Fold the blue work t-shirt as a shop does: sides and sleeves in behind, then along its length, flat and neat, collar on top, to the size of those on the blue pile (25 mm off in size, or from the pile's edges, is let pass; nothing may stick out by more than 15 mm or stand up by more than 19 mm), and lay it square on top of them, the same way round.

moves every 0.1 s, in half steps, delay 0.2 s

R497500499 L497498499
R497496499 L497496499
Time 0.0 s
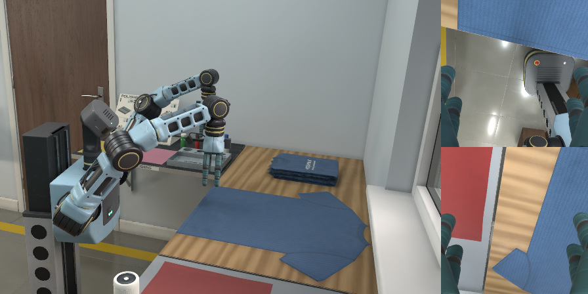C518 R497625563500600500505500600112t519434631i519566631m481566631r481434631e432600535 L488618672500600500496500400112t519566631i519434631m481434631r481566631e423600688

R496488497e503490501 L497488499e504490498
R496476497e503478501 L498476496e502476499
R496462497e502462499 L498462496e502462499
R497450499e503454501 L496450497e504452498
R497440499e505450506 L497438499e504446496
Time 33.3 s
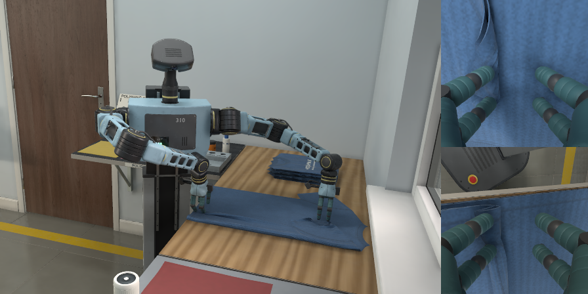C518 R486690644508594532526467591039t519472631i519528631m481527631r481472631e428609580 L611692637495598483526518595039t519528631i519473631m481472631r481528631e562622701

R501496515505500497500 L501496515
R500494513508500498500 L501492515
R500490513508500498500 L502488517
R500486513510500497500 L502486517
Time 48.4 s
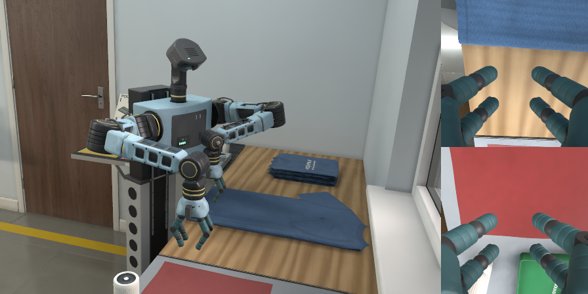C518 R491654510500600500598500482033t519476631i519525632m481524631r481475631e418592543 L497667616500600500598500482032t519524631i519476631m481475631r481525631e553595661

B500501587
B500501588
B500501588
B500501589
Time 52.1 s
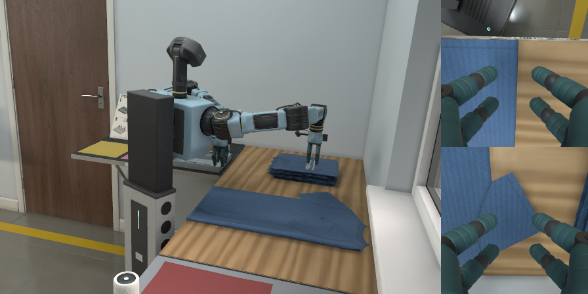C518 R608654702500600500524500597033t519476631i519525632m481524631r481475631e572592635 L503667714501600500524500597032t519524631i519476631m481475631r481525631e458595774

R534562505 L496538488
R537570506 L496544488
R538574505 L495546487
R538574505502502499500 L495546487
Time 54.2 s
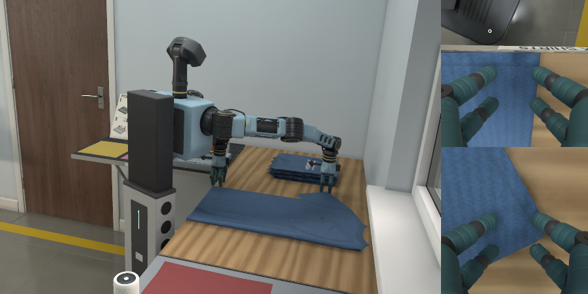C518 R628690705500600500524500597033t519476631i519525632m481524631r481475631e572609657 L502690709500600500525500597032t519524631i519476631m481475631r481525631e464607769

R502520499 L494520501e503506496
R501514497500502500500 L494518501
R499510498 L496512500
R496506500 L498508501
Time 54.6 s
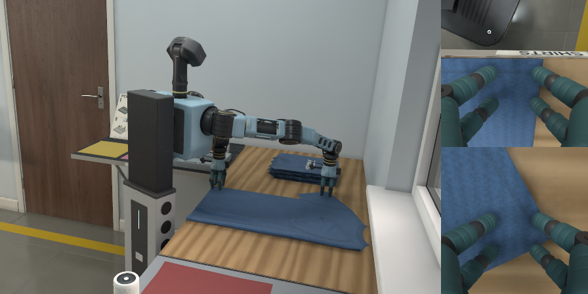C518 R629694705500600500525500597033t519476631i519525632m481524631r481475631e571612660 L502694709500600500525500597032t519524631i519476631m481475631r481525631e465609769

L498504501
R495502498 L498504501
R496504497i500500499 L497504499
R497506499r500501500 L497506499
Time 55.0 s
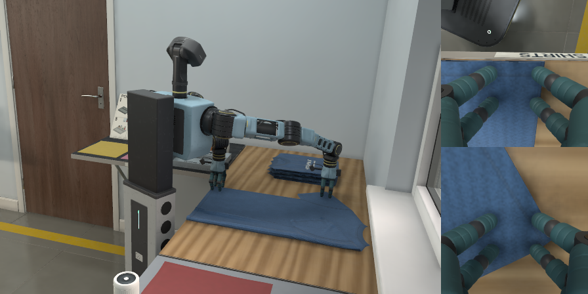C518 R629695705500600500525500597032t519476631i519525632m481524631r481475631e571614662 L501695709500600500525500597032t519524631i519476631m481475631r481525631e465610769

hold
L498504501
Rt500499500i500499500 Li500499501
Lt500501500
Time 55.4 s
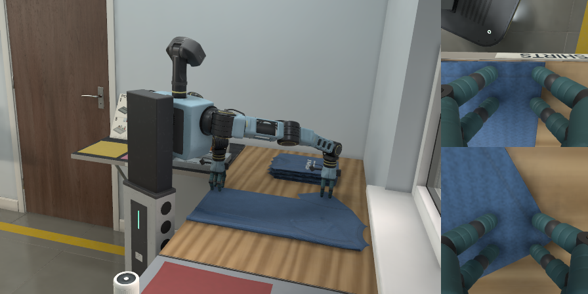C518 R629695705500600500525500597033t519476631i519525631m481524631r481475631e571615662 L501696709500600500525500597032t519524631i519476631m481476631r481525631e465610768

hold
Ri500499501
R496504497
L497504499i500498500
R496504496t500499501 L498504496i500498501
R495504494r500501500
Rt500502500i500495499m500495499r500505499 L497504495t500497499i500503499m500504499r500496499
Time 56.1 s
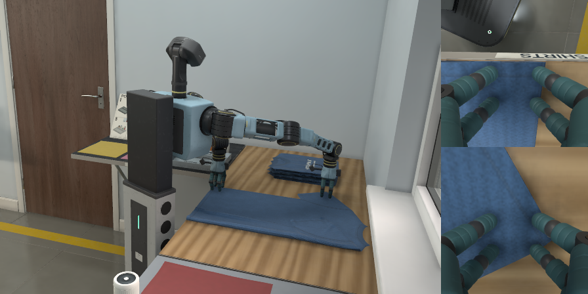C518 R629695705500600500525500597033t519476631i519525631m481524631r481475631e571615662 L501696709500600500525500597032t519525631i519476631m481476631r481525631e465610768

R495504491t500507498i500488497m500488497r500512497 L497504495t500492498i500511497m500511497r500488497
R495504491t500512496i500480494m500480494r500519494 L496504493t500485496i500521493m500521493r500478493
Rt500514495i500478492m500479492r500521492 Lt500481493i500528488m500528488r500471488
R496502496t500513496i500481493m500482493r500518493 L496502496t500483493i500525488m500525488r500475488
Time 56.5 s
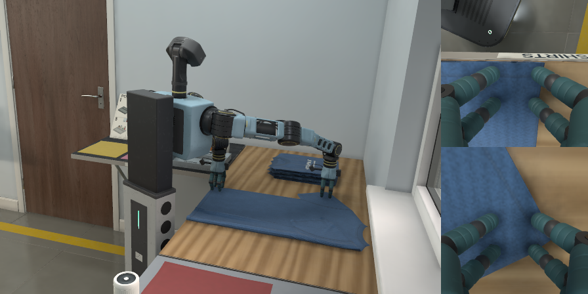C518 R629695704500600500525500597028t519478631i519522631m481521630r481479630e571614661 L501696708500600500525500597027t519522630i519479630m481479630r481521630e465610768

R494498496t500507499i500491498m500492498r500508498 L496500496t500491498i500512496m500514495r500487495
R493496495t500502500i500498500m500495499r500505499 Lt500495499i500506498m500509497r500491497
R495498494t500501501i500501501m500498500r500503500 L496498496t500497501i500503500m500506499r500494499
Rt500500501i500501501m500499500r500502500 L497500495
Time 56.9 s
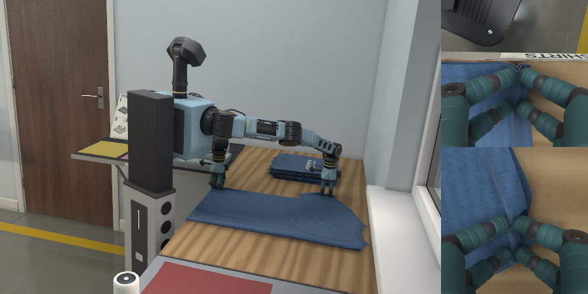C518 R629696703500600500525500597000t519489627i519505626m481508627r481491627e571614660 L501696707500600500525500597000t519511627i519495625m481492627r481508627e466611768

R495500494t500499501i500503502m500500501r500500501 L497500495t500498500i500501500m500504499r500496499
R495500494t500502500i500498500m500496499r500504499 L497500495t500496499i500504499m500506498r500494498
R496500493r500504499 L497500495t500497500i500503500m500505499r500495499
R496500493t500505499i500492497m500490496r500509497 L496500493t500493498i500509497m500510496r500489496
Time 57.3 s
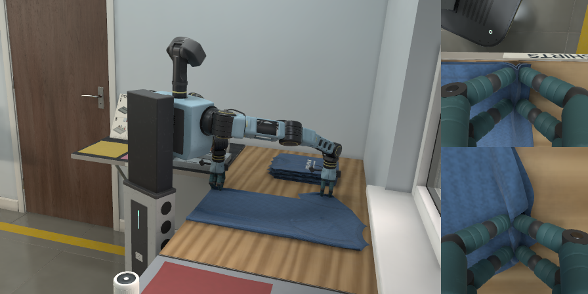C518 R628696703500600500525500597001t519490628i519507628m481508628r481491628e572613658 L501696706500600500525500597001t519511629i519494627m481492628r481509628e466611767

R496500493t500506498i500490496m500488495r500511496 Lt500492497i500511496m500512495r500487495
R496500493t500511496i500483492m500482491r500517492 L496502496t500489495i500515493m500517492r500483492
R496500493r500517491 L496502496
R495500494t500510496i500484492r500516492 L496502496i500514493m500516492
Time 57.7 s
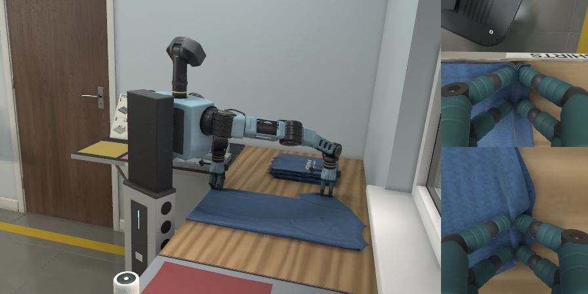C518 R628696702500600500525500597000t519491629i519507628m481508629r481492628e572613657 L501696706500600500525500597000t518510629i519494628m481492629r481508629e466611767

Rt500509496i500485493m500483492 Lt500490496i500513494m500515493r500484493
R496500496i500486494m500484493r500514494 Li500512494r500485493
Rt500507497i500488494m500486494r500513494 Lm500514493r500486493
Rt500512494i500481490m500479489r500519490 Lt500485493i500519489m500521488r500478488
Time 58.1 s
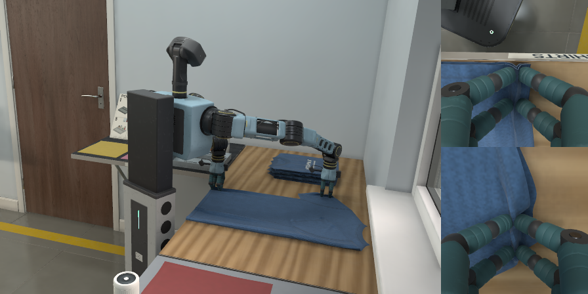C518 R628696701500600500525500597000t518492629i519507628m481508629r481493629e572612656 L500696705500600500525500597000t518510629i519494628m481492629r481509629e467611767

Rr500520489 Lt500484492i500520488m500523487r500477486
Rt500517491i500474484m500472482r500527483 Lt500481490i500525484m500527483r500472482
Rt500518490i500473483m500471481r500528482 Lt500480489i500526483m500528481r500471481
Ri500472482m500470480r500528481 Lm500529481
Rt500519489
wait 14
R495490491 L498498496498500501500
R493478486 L497494495
R492466479 L496490493
R490458476 L495486491498500501500
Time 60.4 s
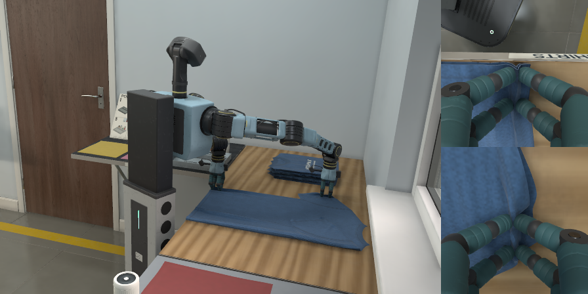C518 R628696701500600500525500597000t518492629i519506628m481508629r481493629e572612656 L500696705500600500525500597000t518510629i519495628m481492629r481508629e467611767

R491456473 L495484489
R490454471 L495484489497500499500
R489452470 L495484491497500499500
R488448468 L495482491
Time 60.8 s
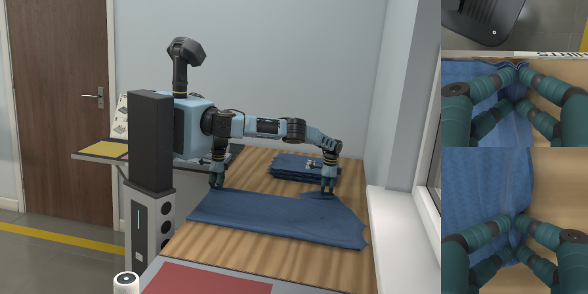C518 R627690697500600500525500597000t518492629i519506628m481508629r481493629e573608649 L500694704499600499525501597000t518510629i519494628m481492629r481508629e467610766

R487446466 L495482489496500502500
R488446463 L494480488
R489448461 L494482488496500502500
R488448459500500500500 L494482488496500500500
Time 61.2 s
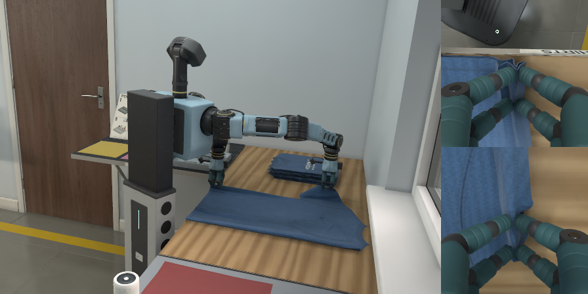C518 R626682692500600500525500597000t518492629i519506628m481508629r481493629e574603640 L500691702499600498525502597000t518510629i519494628m481492629r481508629e467609767

R487448457e488480450 L495482485
R485450456502500499500 L494482483496498500500
R484452454 L494482483496500500500e502494499
R485454452 L494482483496500500500e502492499
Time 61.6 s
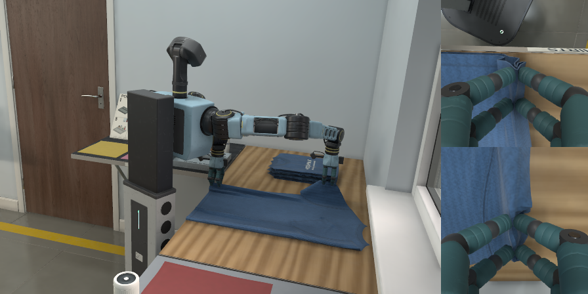C518 R624673686501600501525499597000t518492629i519506628m481508629r481493629e572600631 L499688700499600495525505597000t518510629i519494628m481492629r481508629e467609767

R485456449 L494484483496500502500e504494496
R485460449 L494486483495500503500e502498499
R485464449501500502500 L492488484i500526482
R483468448 L494488483494500501500
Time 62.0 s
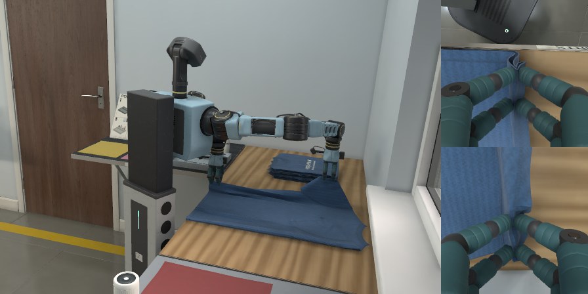C518 R622666679501600502525498597000t518492629i519506628m481508629r481493629e569599621 L499685697499600493525507597000t518510629i519494628m481492629r481508629e467608766

R483472448 L493490481
R482476446500500500500 L493490481494500501500
R484482446 L493492481
R485486449 L494494483496500500500
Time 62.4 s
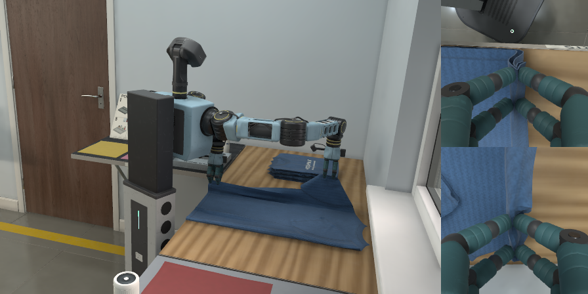C518 R620660669500600503525497597000t518492629i519506628m481508629r481493629e566601613 L498683694497599490525510596000t518510629i519494628m481492629r481508629e467608766

R488492463 L494498488
hold
R495498494500500500500 L497500499498500501500
R497498499
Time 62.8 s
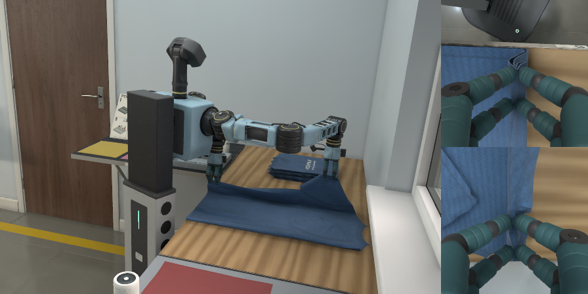C518 R618658661501600503525497597000t518492629i519506628m481508629r481493629e562604606 L497682691497599488525512596000t518510629i519494628m481492629r481508629e468608765

hold
L497498499
hold
hold
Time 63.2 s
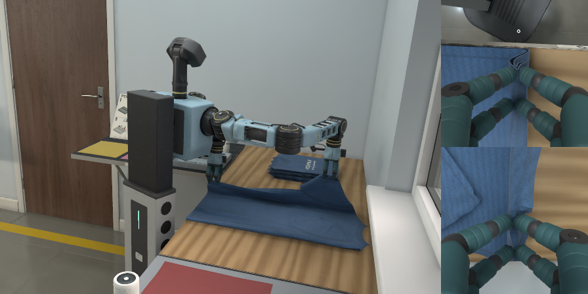C518 R617658660501600503525497597000t518492629i519506628m481508629r481493629e561605606 L497682691496599487525513596000t518510629i519494628m481492629r481508629e468609765

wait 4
R493498481 L495500494
R488500463 L494500488497500499500
R484504450 L492500484496500500500
R484508446 L493500481
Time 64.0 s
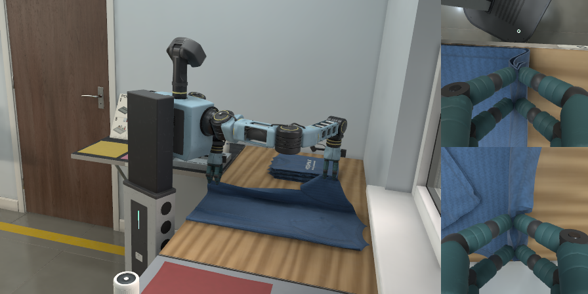C518 R617658659501600503525497597000t518492629i519506628m481508629r481493629e561605605 L497682691496599487525513596000t518510629i519494628m481492629r481508629e468609765

R484512446502500499500 L493502481495500503500
R485518447 L494506483
R483524448 L494508483494500501500
R484526450 L494508483
